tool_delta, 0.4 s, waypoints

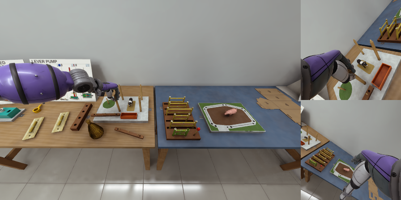R 401 78 118, 0 100 0, 0 0 100, 96, tips 15 -12 123, 21 106 124, 4 106 125, -13 107 122. L -203 404 420, 1 100 6, -43 6 -90, 2, tips 16 -38 124, 24 -54 125, 5 -57 125, -10 -43 56. Base. Head 0 45. Camera 549, 0 70 71, 100 0 0

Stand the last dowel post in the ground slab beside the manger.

R500500501500500500500 L500500508500500500498t499492497i499505498m500506497r500501501 B501500500
